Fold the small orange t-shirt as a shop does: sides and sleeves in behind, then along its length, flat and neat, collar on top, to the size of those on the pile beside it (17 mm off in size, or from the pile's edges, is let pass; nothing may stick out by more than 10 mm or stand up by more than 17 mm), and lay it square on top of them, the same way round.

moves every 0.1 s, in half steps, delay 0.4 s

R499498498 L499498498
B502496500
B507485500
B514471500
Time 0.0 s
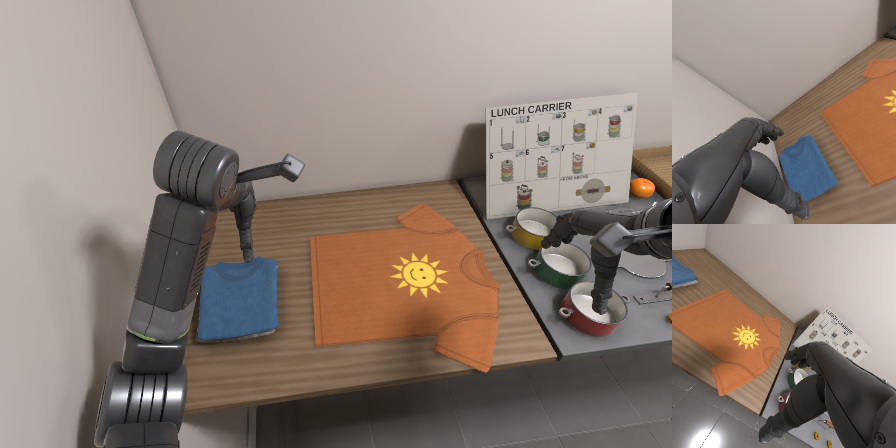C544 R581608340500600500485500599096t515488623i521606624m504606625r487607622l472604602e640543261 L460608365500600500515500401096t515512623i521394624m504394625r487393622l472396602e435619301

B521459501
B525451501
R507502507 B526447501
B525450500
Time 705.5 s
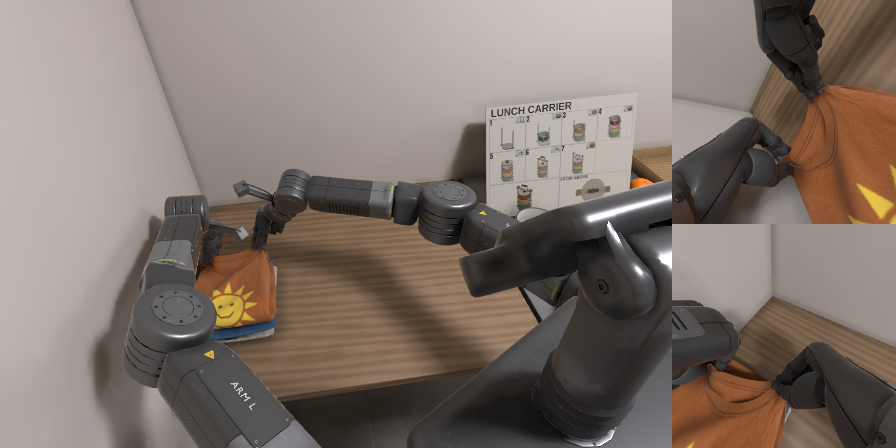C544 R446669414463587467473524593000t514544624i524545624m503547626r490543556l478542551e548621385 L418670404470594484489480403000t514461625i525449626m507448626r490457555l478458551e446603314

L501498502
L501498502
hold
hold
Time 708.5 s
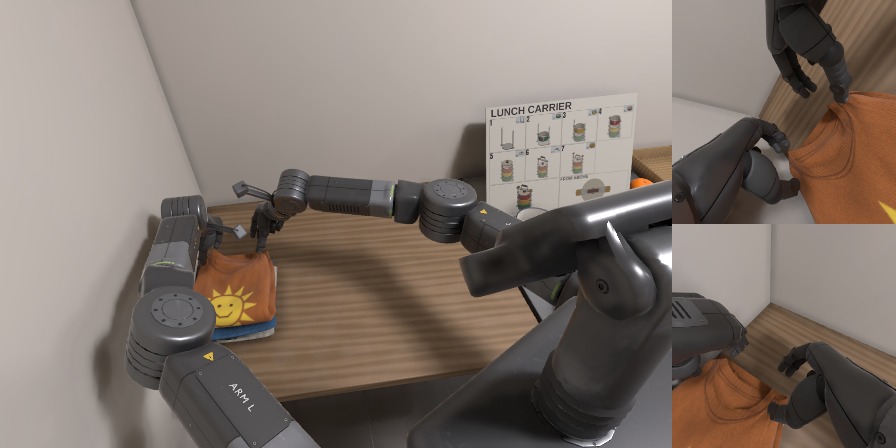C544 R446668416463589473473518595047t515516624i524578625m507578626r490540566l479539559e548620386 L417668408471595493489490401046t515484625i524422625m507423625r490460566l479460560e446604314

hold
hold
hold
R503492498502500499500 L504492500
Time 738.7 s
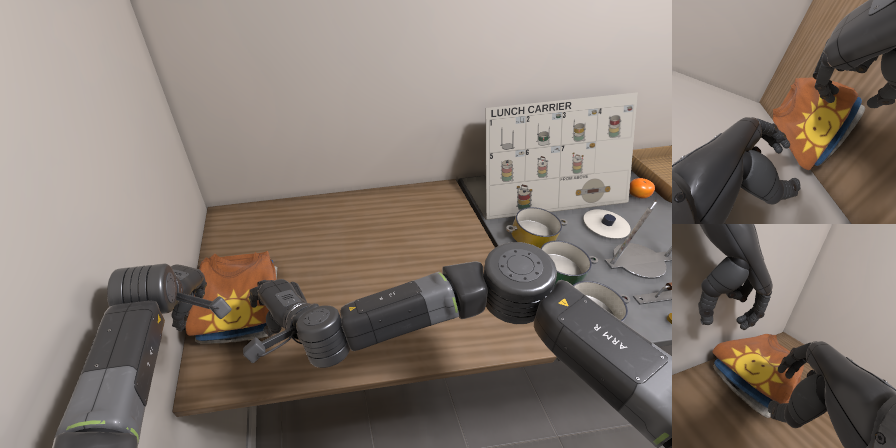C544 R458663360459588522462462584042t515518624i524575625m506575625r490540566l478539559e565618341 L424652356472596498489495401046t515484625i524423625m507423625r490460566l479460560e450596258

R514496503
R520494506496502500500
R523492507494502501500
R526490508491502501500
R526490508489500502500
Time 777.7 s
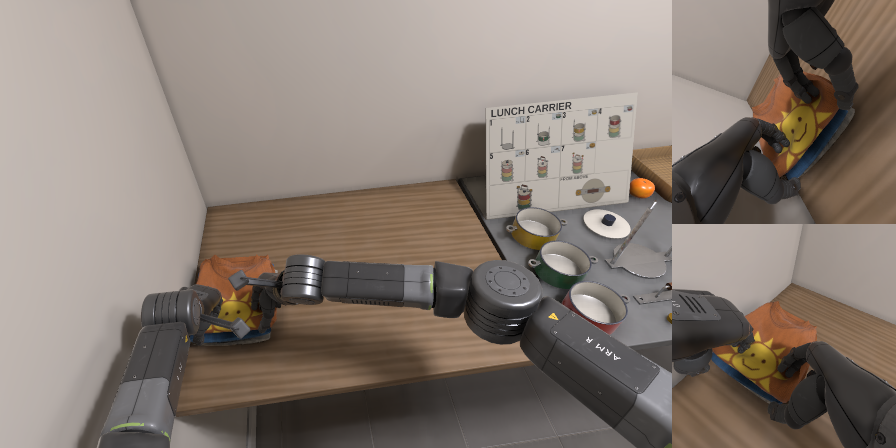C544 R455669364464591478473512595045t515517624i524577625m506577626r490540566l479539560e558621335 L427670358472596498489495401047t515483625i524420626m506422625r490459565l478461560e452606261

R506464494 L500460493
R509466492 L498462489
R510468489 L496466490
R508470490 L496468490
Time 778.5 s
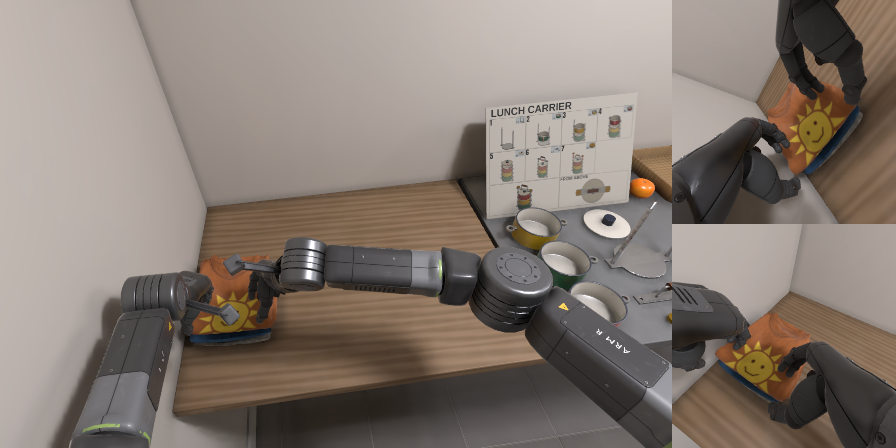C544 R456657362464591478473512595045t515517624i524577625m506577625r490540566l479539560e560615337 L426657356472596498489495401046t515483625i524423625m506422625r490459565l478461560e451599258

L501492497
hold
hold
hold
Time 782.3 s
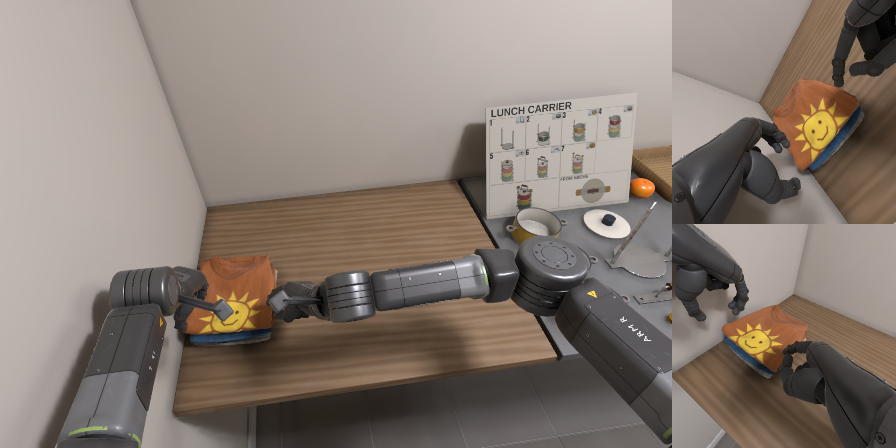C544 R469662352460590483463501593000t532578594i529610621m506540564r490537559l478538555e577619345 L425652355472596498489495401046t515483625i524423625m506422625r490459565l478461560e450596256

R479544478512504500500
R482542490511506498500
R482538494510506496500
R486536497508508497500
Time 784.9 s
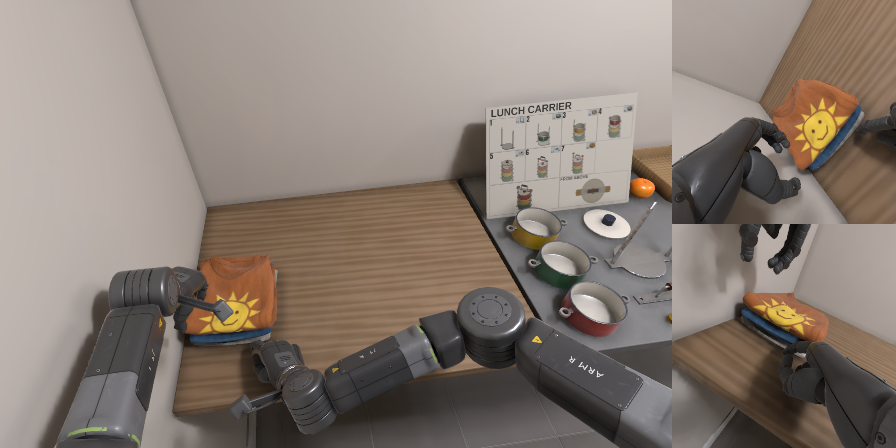C544 R456689341463593510473479594000t532578594i529610621m506540564r490537559l478538555e556633332 L425653355472596498489495401046t515483625i524423625m506422625r490459565l478461560e450596256

R508498505
R509498504
R508498502
hold
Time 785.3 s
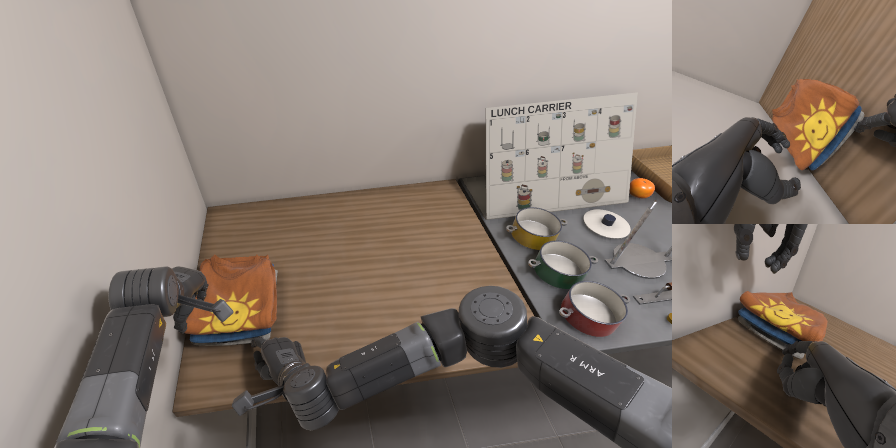C544 R457689343463593510473479594000t532578594i529610621m506540564r490537559l478538555e557633332 L425653355472596498489495401046t515483625i524423625m506422625r490459565l478461560e450596256

hold
hold
R504498502
hold
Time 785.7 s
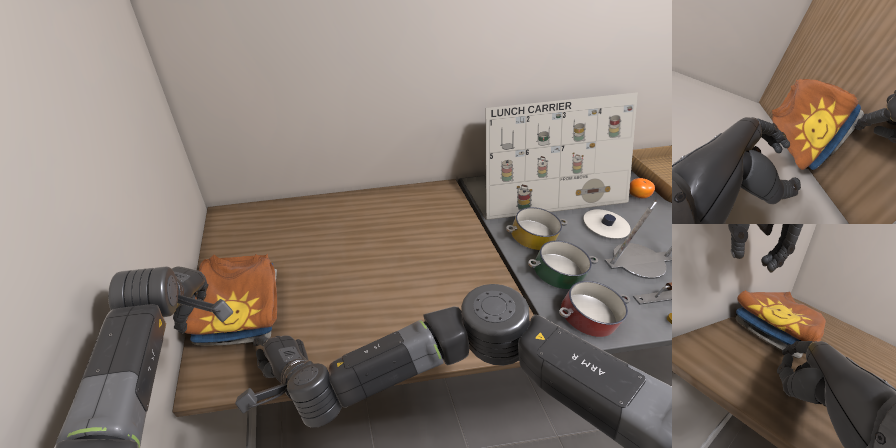C544 R458689344463592511473479594000t532578594i529610622m506540564r490537559l478538555e558633333 L425652355472596498489495401046t515483625i524423625m506422625r490459565l478461560e450596256

R507498503
R507498503i499501499
R509498504
R508498505
R508496505i499500500
R508496505
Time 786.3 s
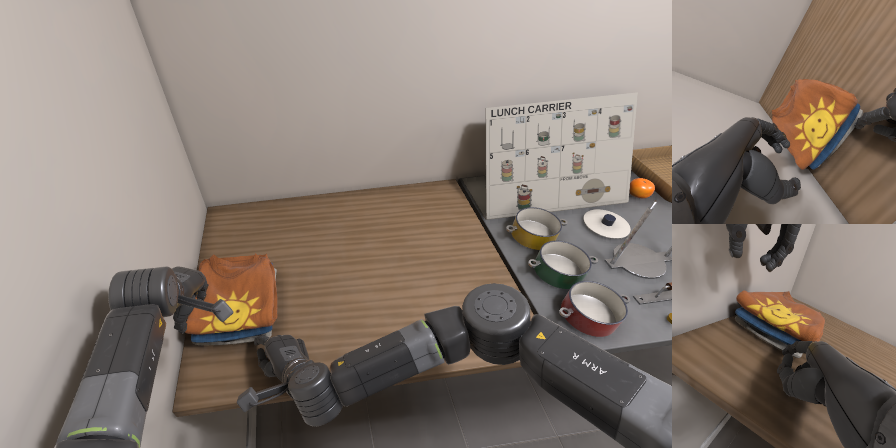C544 R459689344463592511473479594000t532578594i529610622m506540564r490537559l478538555e559633333 L425653355472596498489495401046t515483625i524423625m506422625r490459565l478461560e450596256

R509496504
R508498502
R507498503
Ri501500500
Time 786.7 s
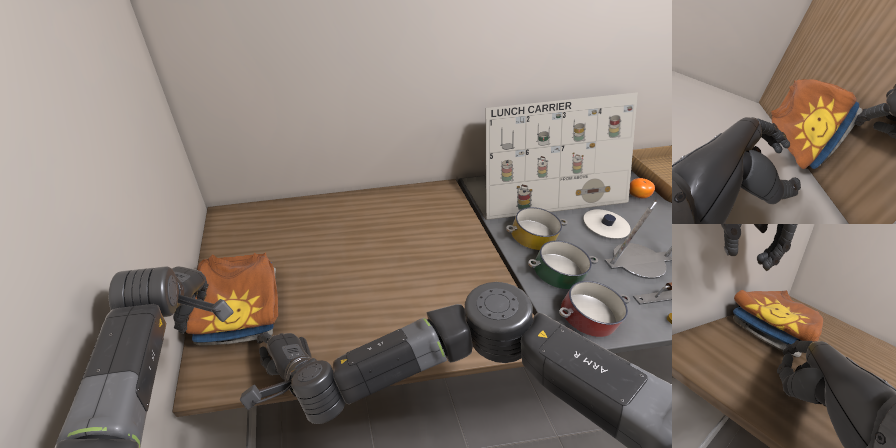C544 R460689345463592511473479594000t532578594i528610621m506540564r490537559l478538555e560633334 L425653355472596498489495401046t515483625i524423625m506422625r490459565l478461560e450596257

hold
hold
R505496497 L503490498
R509494492 L503482498
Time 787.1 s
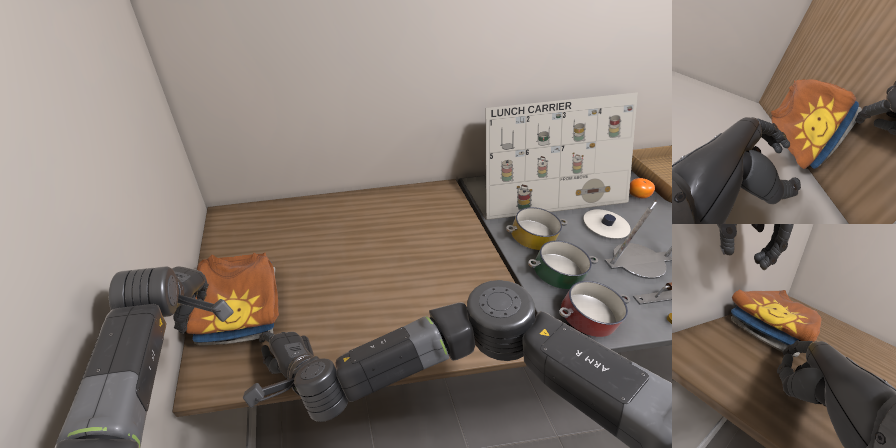C544 R461689346463592511473479594000t532578594i528609621m506540564r490537559l478538555e561633335 L425653355472596498489495401046t515483625i524423625m506422625r490459565l478461560e450596256

R509492488i500501500e502490503 L503474498
R509492485501498497500 L503470498
R509490485501496497500 L503466498
R509488485501494497500 L505464497
R508484486501492497500 L505462497
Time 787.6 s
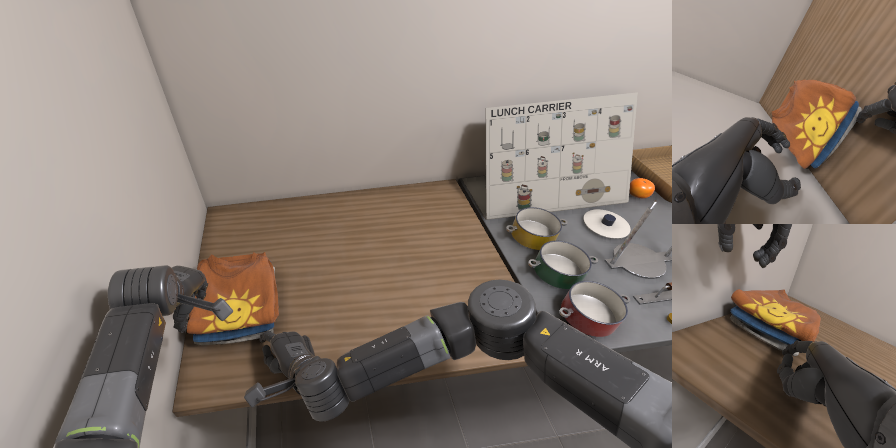C544 R461689345463592511473479594000t532578594i529609621m506540564r490537559l478538555e562633335 L425651355472596498489495401046t515483625i524423625m506422625r490459565l478461560e450596256

R506482487500492496500 L505458497
R505480490500490496500 L505456497
R504480495501488494500 L506458494
R499476498503484493500 L507458493
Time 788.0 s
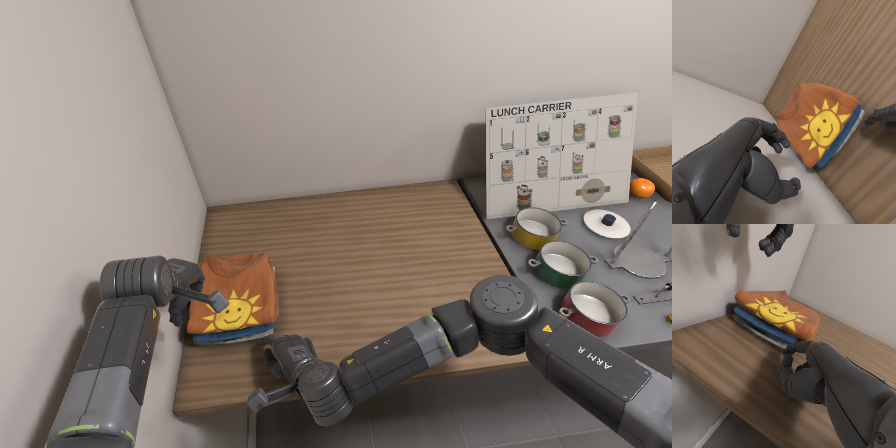C544 R463687343465593510471479593000t532578594i529610621m506540564r490537559l478538555e562631336 L425646355472596498489495401046t515483625i524423625m506422625r490459565l478461560e451593256

R496474500505482492500 L507458493
R492472503506480494500 L507458493503500501500
R489472505507478493500 L508460490504500500500
R483470506510476494500 L508460490504500500500
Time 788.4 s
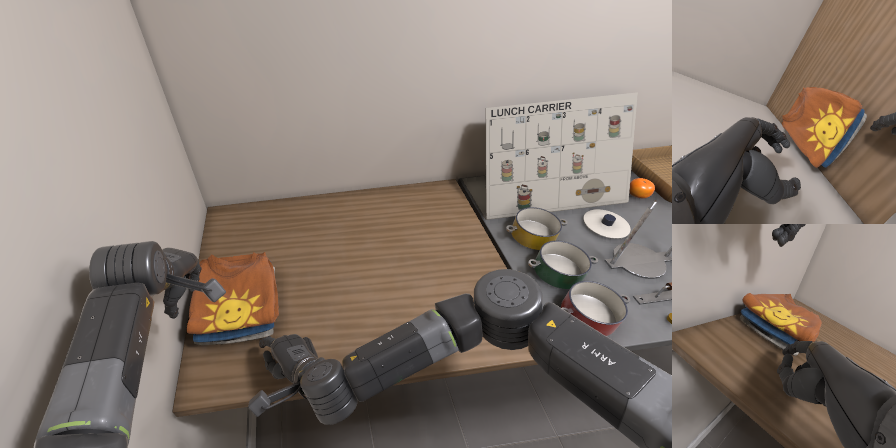C544 R464684341467594508464479591000t532578594i529610621m506540564r490537559l478538555e563628337 L425638354472596498489495401046t515483625i524423625m506422625r490459565l478461560e452590256

R479468508512472493500e493468500 L510464489504500500500
R477468509512470493500 L510466489504500500500
R477468512512472493500 L509470488504500500500
R477470512512472493500 L509474488504500500500
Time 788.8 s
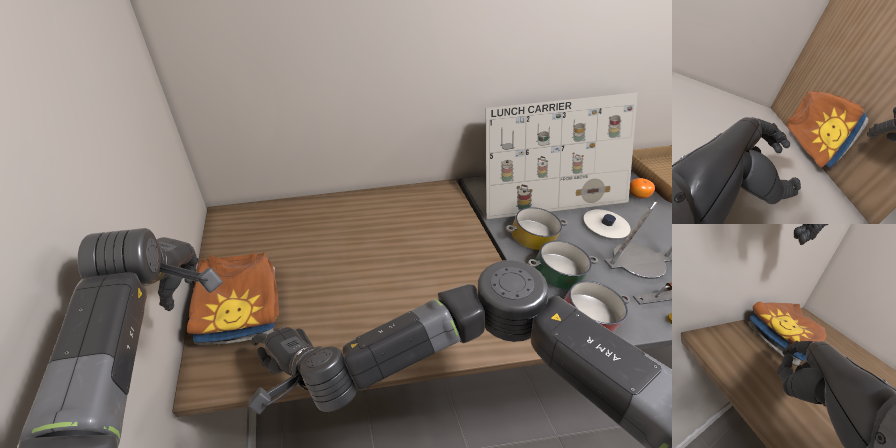C544 R462680341470595508452478585000t532578594i529610621m506540564r490537559l478538555e564624338 L426631353472596500489496401046t515483625i524423625m506422625r490459565l478461560e452586254

R475468513513472494500 L510474489504500500500
R478472514511474495500 L510478489504500500500
R480474513511478495500 L509480492504500500500
R482478513509482495500 L509484492
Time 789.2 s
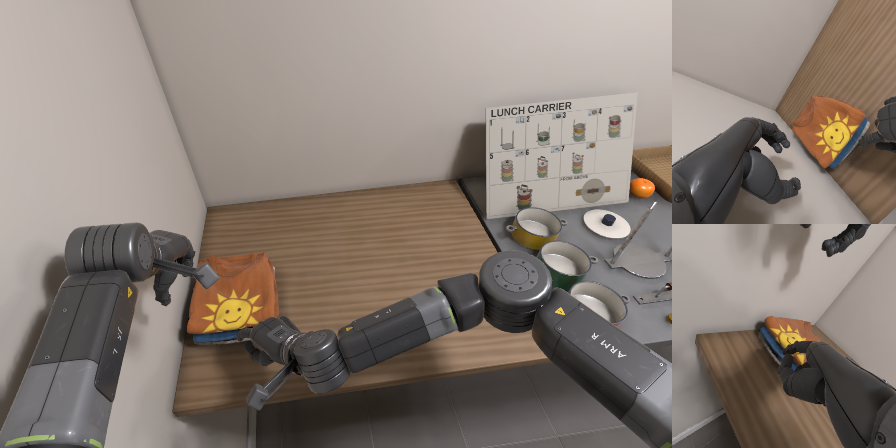C544 R458674343474596510436475573000t532578594i529610621m506540564r490537559l478538555e563619338 L427625351473596502489499401046t515483625i524423625m506422625r490459565l478461560e451583250

R485482509507484496500 L507488493503500501500
R493488507503490498500 L504492495
L503494498
hold
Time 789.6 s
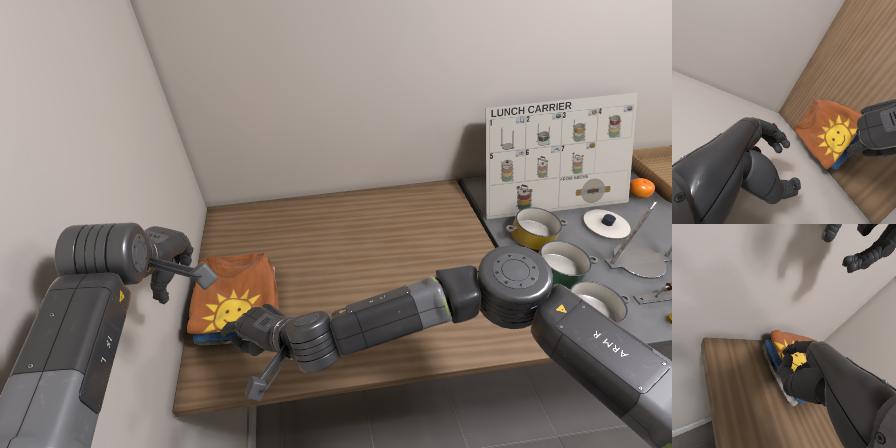C544 R453669346476596513424473559000t532578594i529610621m506540564r490537559l478538555e561615338 L429621350473596505489502401046t515483625i524423625m506422625r490459565l478461560e449581247

hold
hold
Rt502501500i500502499m500500501
Rt510506498i499510495m500497515r500498506l500500501
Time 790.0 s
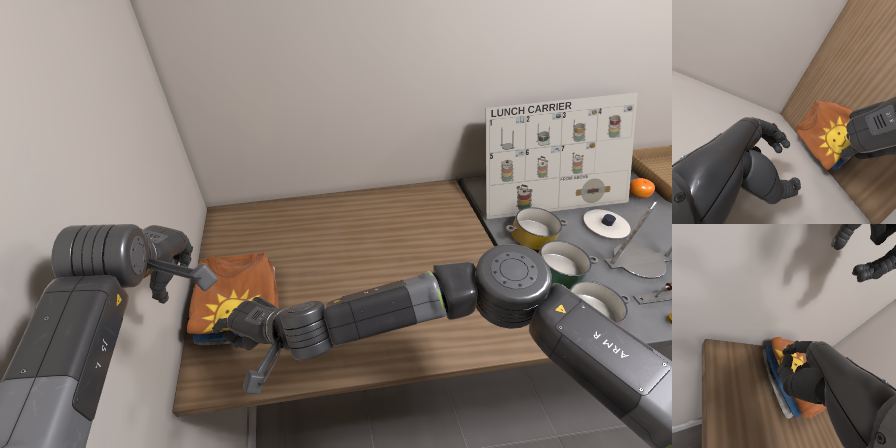C544 R450667347477596514419473552000t532578594i529610621m506540564r490537559l478538555e560613337 L429620349473596506489503401046t515483625i524423625m506422625r490459565l478461560e449580245

Rt518512494i499523486m499520551r499505537l500498517
Rt520518487i498526482m499575558r495548561l493519544
Rt515520481i498519486m499609526r494597540l482564543
Rt508515483i498509492m500589493r494597506l481585513
Rt501509489i500506493l486564489
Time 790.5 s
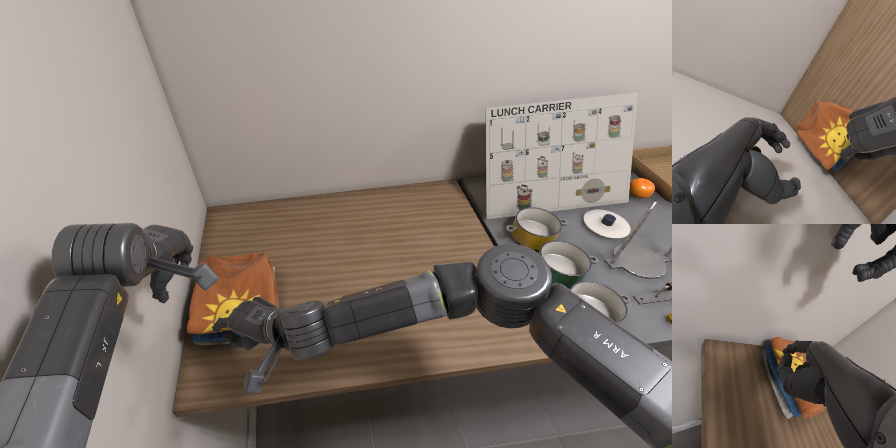C544 R450667348477596514419473552000t535580595i529613620m506539567r490537560l478538555e560613337 L429620349473596506489503401046t515483625i524423625m506422625r490459565l478461560e449580245

Rt497503498m500511491r499519487l498526485
Ri500504496m500508492r499510491l501508492
R500496500503500501500t498500501i500502498r499507493l501505496
R494498501504500500500m500505495
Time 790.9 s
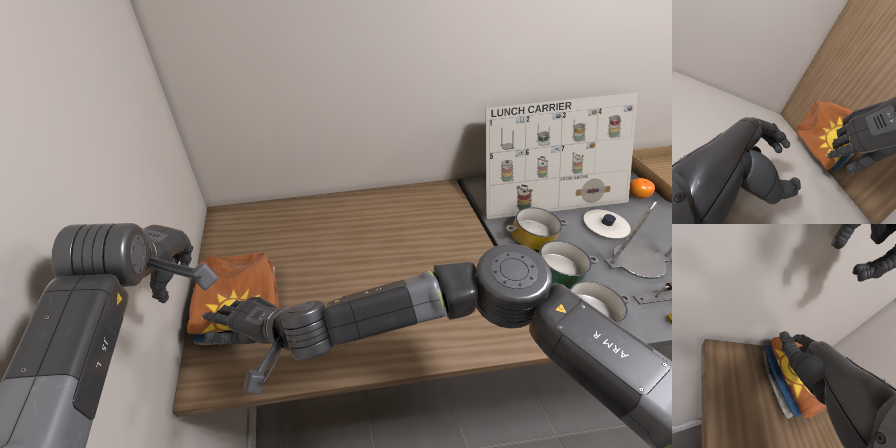C544 R451667348477596514419473552022t558601577i526639602m504637617r484620616l462592604e560613337 L429620349473596506489503401046t515483625i524423625m506422625r490459565l478461560e449580245

R486498504508498497500l500501499
R481500507510498496500l500501499
R477502509512498497500
R476506510512500497500l500500499
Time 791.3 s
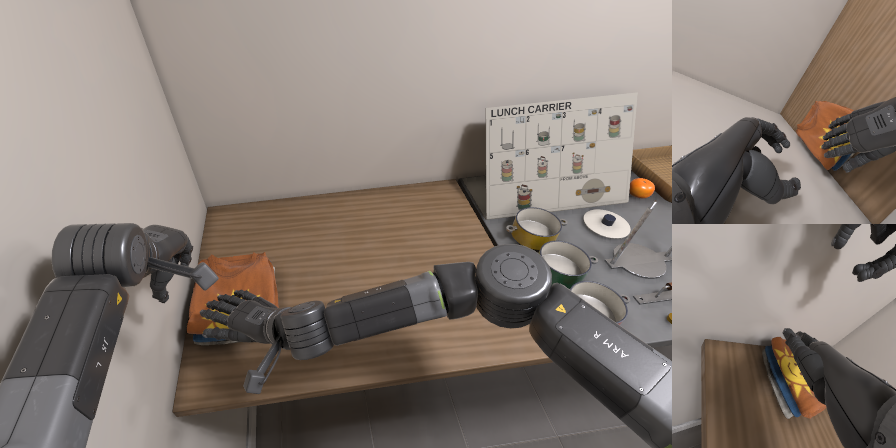C544 R450667348477596515419472552029t556604575i527644597m505651604r482643599l460622586e560613337 L429620349473596506489503401046t515483625i524423625m506422625r490459565l478461560e449580245

R475508509511498498500l500500499
R475510509511498498500l500499500e471532476
R476512510e473540475
R479516508506500499500e474540474
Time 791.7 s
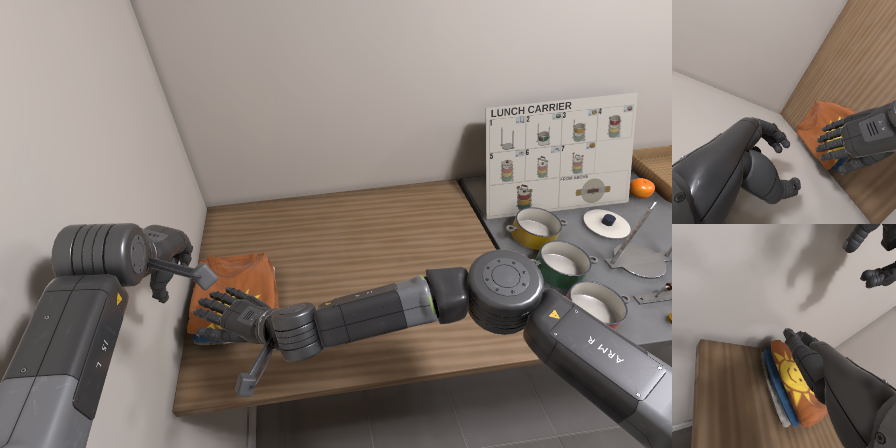C544 R447668349478596520418471549030t555604574i527644597m504653602r482645597l460624584e556614334 L429620349473596506489503401046t515483625i524423625m506422625r490459565l478461560e449580245

R481518507e477534474
R486524504e481536477
R489524505e485534479
R493522504
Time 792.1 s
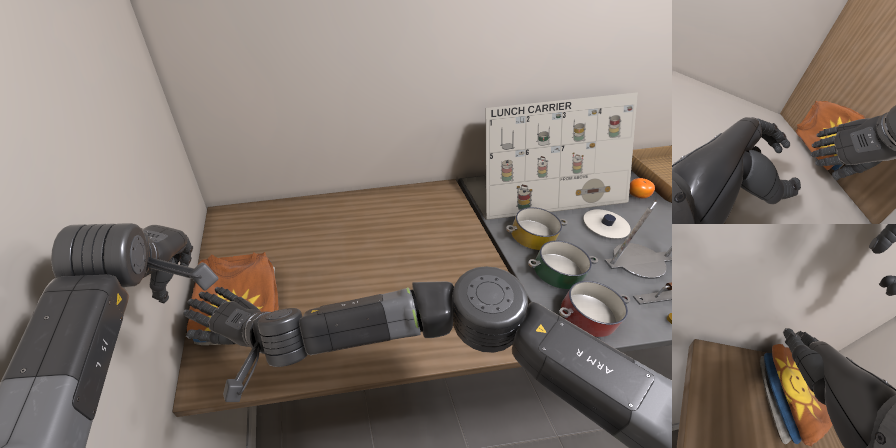C544 R441670351480594526417469547030t555604574i527644597m504653602r482645597l460623585e550618329 L429620349473596506489503401046t515483625i524423625m506422625r490459565l478461560e449580246

R497516502
hold
hold
hold
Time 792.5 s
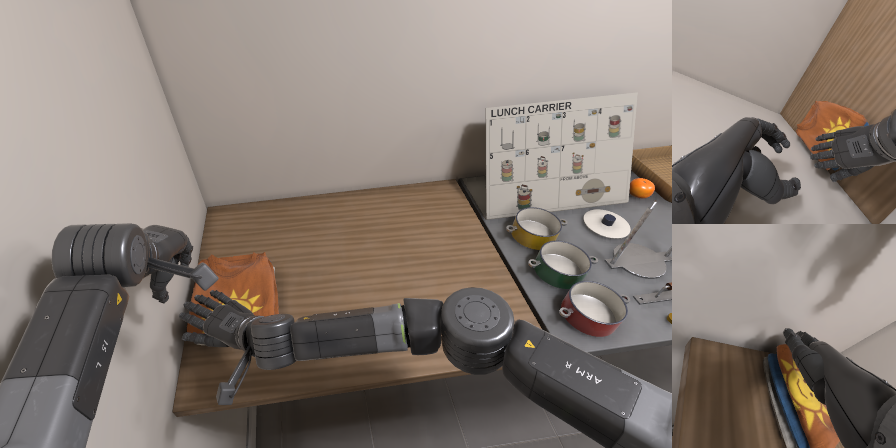C544 R438675353480594527417469546030t555604574i527644597m504653602r482645597l460623585e547625325 L429620349473596506489503401046t515483625i524423625m506422625r490459565l478461560e449580246

hold
R503500498
R503504498
R503506498
R502506499
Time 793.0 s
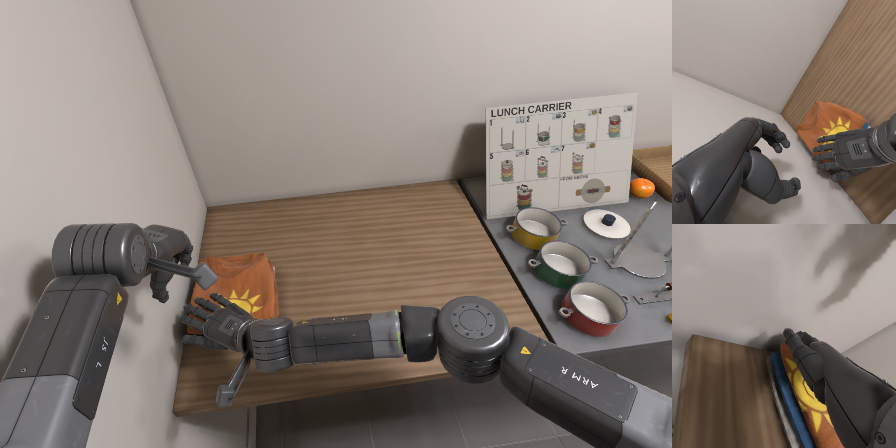C544 R437677353480594527417469546030t555604574i527644597m504653602r482645597l460623585e546627324 L429620349473596506489503401046t515483625i524423625m506422625r490459565l478461560e449580246

R502506499
R504506500
R504506500
R504506500
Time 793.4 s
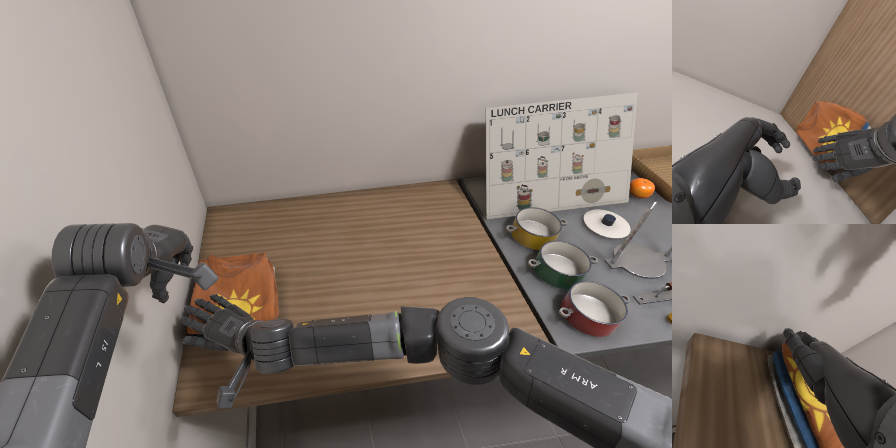C544 R437678353480594527417469546030t555604574i527644597m504653602r482645597l460623585e546627324 L429620349473596506489503401046t515483625i524423625m506422625r490459565l478461560e449580246

R503506498
R503506498
R503506501
R503506501
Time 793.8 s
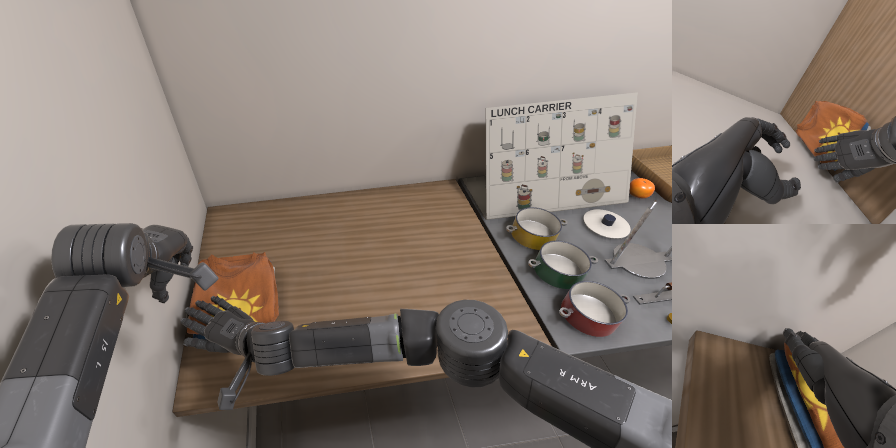C544 R437680353480594527417469546030t555604574i527644597m504653602r482645597l460623585e545628323 L429620349473596506489503401046t515483625i524423625m506422625r490459565l478461560e449580246

R503506498
R503506498
R504506500
R504506500
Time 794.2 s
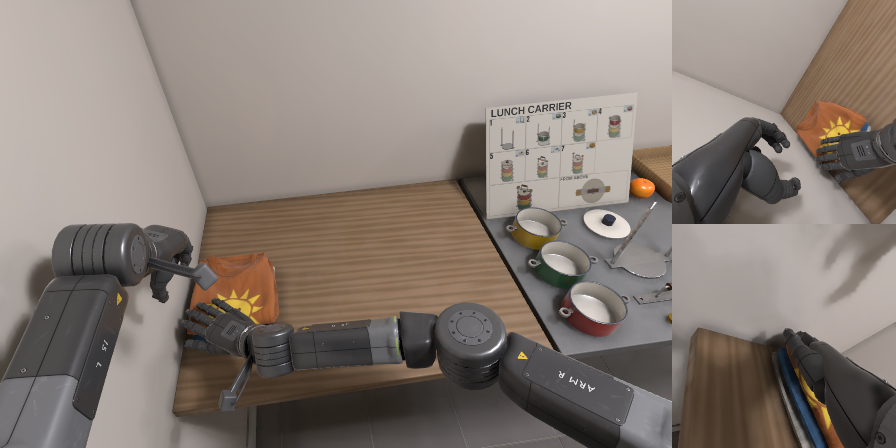C544 R437681353480594527417469546030t555604574i527644597m504653602r482645597l460623585e545629323 L429620349473596506489503401046t515483625i524423625m506422625r490459565l478461560e449580246

R504506500
R503506501
R502506499
R503506498
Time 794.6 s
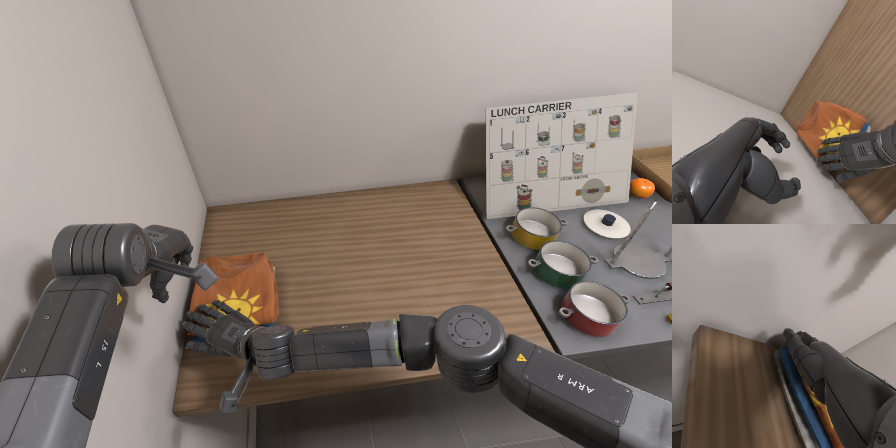C544 R437683353480594527417469546030t555604574i527644597m504653602r482645597l460623585e545630322 L429620349473596506489503401046t515483625i524423625m506422625r490459565l478461560e449580246

hold
hold
hold
hold
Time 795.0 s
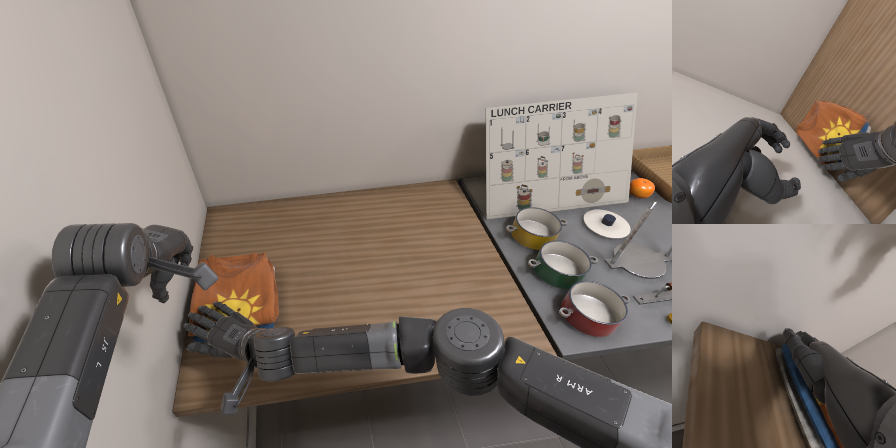C544 R437685353480594527417469546030t555604574i527644596m504653602r482645597l460623585e545631321 L429620349473596506489503401046t515483625i524423625m506422625r490459565l478461560e449580246

R503498498
R503500498
R504502500
R504504500
R504504500
R503504498
R503502498
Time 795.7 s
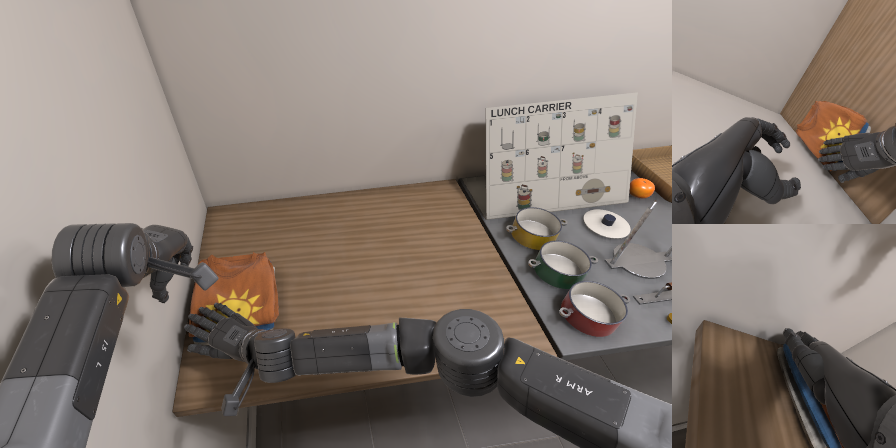C544 R437686353480594527417469546030t555604574i527644596m504653602r482645597l460623585e545632321 L429620349473596506489503401046t515483625i524423625m506422625r490459565l478461560e449580246

R503502498e497514492
R504502500i500499501
R504504500
hold
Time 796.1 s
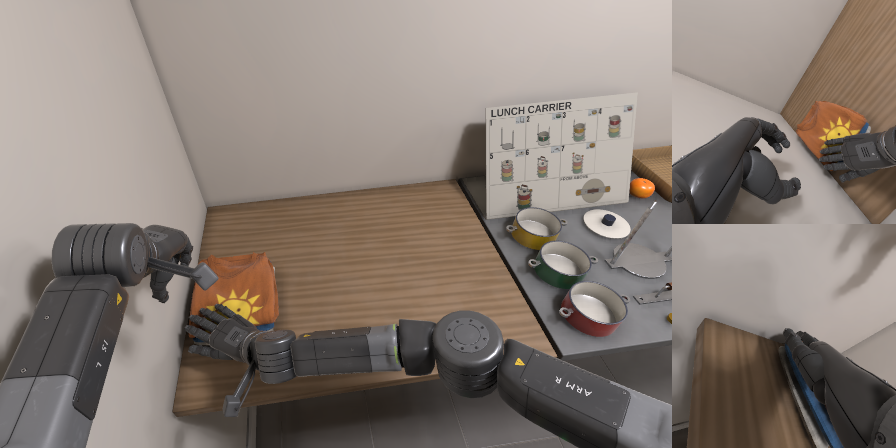C544 R437687353480594528417469546030t555604574i527644596m504654601r482645597l460623585e545632321 L429620349473596506489503401046t515483625i524423625m506422625r490459565l478461560e449580246

hold
Rm500498502
hold
Rr501499501
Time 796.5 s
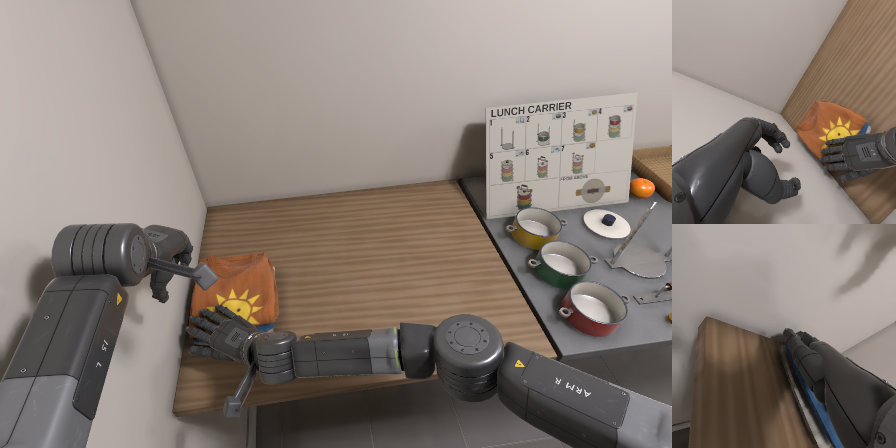C544 R437688353480594528417469546030t555604574i527643597m505654601r482645597l460623585e545634321 L429620349473596506489503401046t515483625i524423625m506422625r490459565l478461560e449580246

R504492500m500498502
R504482500m499498503
R504470500
R504462500
R504458500m501500500
R507462500m501501499r499500500
R509470504498502501500
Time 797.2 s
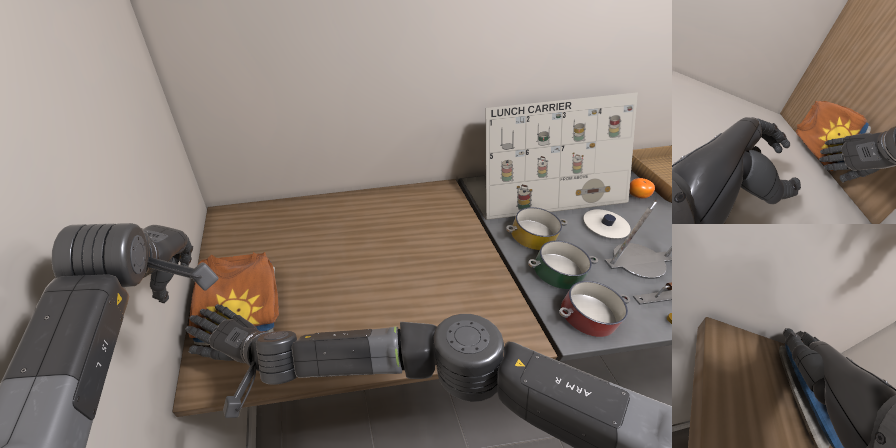C544 R437687353480594528417469546029t555604574i527643597m504653602r483645598l460623585e545634321 L429620349473596506489503401046t515483625i524423625m506422625r490459565l478461560e449580246

R512476512498506501500m500501499
R514480522498510504500
R514482531498516504500
R519484538496520505500
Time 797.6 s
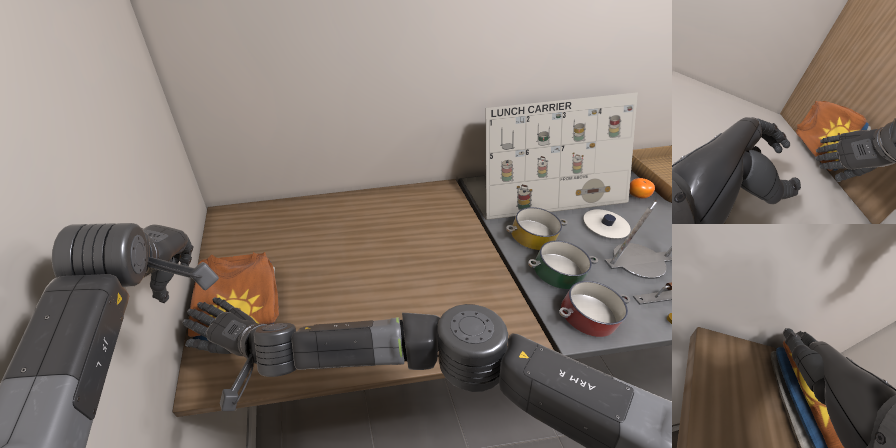C544 R438680353480594527417469546029t555604574i527643597m504653603r483644598l460623585e546631323 L429620349473596506489503401046t515483625i524423625m506422625r490459565l478461560e449580246

R519486542495522508500
R521490546495522508500
R522494543497520507500
R521496541499520506500
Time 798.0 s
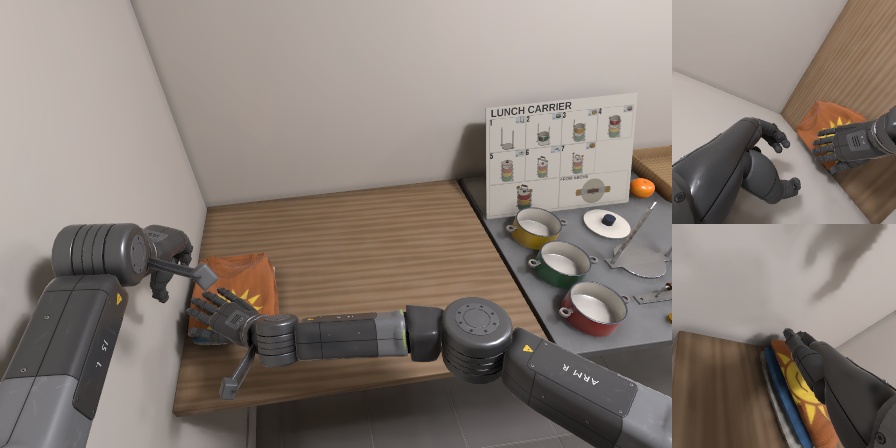C544 R440677357480594527420468551029t555604574i527643597m505654602r482644598l460623585e548629325 L429620349473596506489503401046t515483625i524423625m506422625r490459565l478461560e449580246

R521498538500518507500
R519502535500518507500
R520504532501516506500
R516504530500516504500
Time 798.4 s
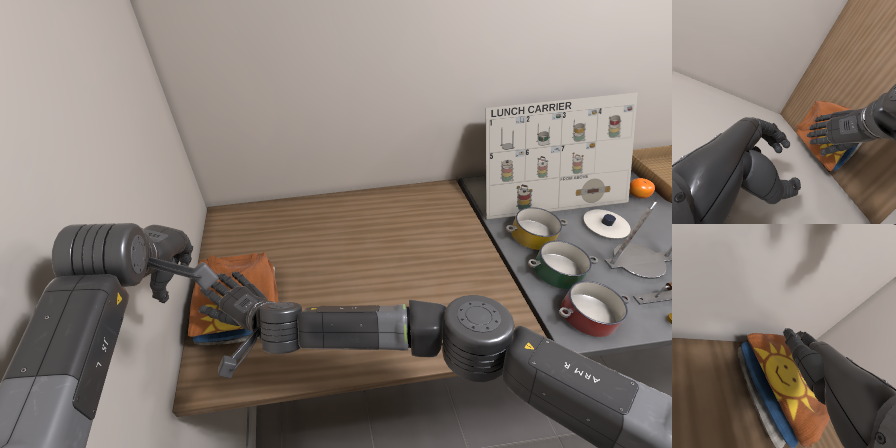C544 R443675365480594527430467563029t555604574i527643597m505654602r482644598l460623585e548629326 L429620349473596506489503401046t515483625i524423625m506422625r490459565l478461560e449580246

R517504527500514504500
R516506526500512504500
R514506522500510504500e497500495
R512506519500510504500e494498494
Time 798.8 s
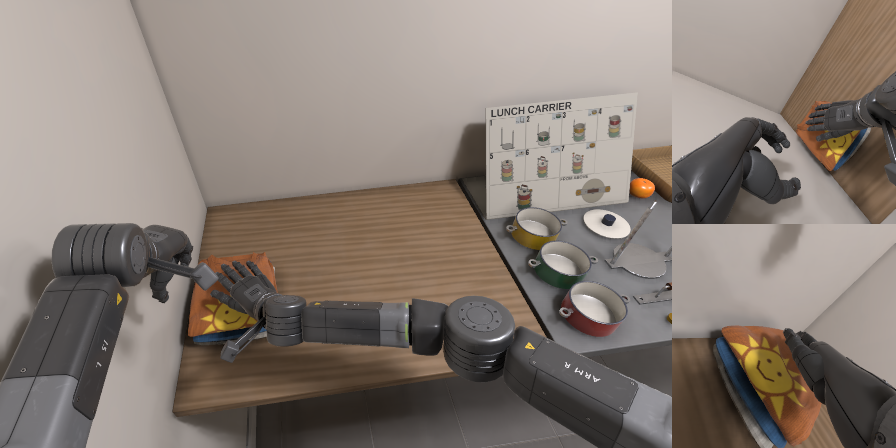C544 R446676372479593529439464571029t555604574i527643597m505654602r482644598l460623585e549630326 L429620349473596506489503401046t515483625i524423625m506422625r490459565l478461560e449580245

R511504514502508503500e494500494
R508502509
R508500505501502502500
hold
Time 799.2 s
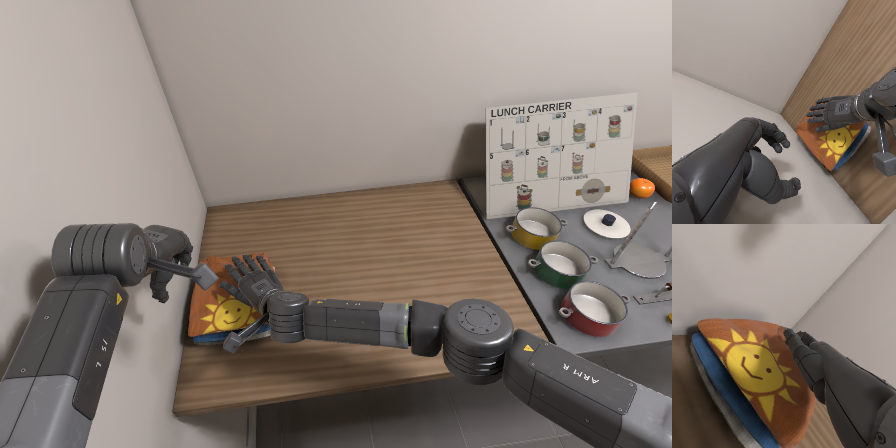C544 R448677378479593531446463576029t555604574i527643597m505654602r482644598l460623585e548631325 L429620349473596506489503401046t515483625i524423625m506422625r490459565l478461560e449580245

R503498498
hold
hold
R503500498
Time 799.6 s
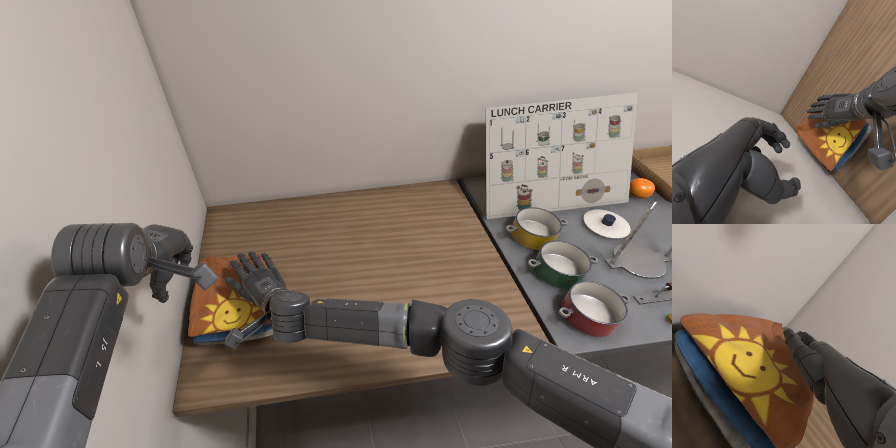C544 R449678380479592533450461577029t555604574i527643597m505654602r482644598l460623585e548631325 L429619349473596506489503401046t515483625i524423625m506422625r490459565l478461560e449580245

R503504498
R504508500
R503508501
R503508498
R503508498
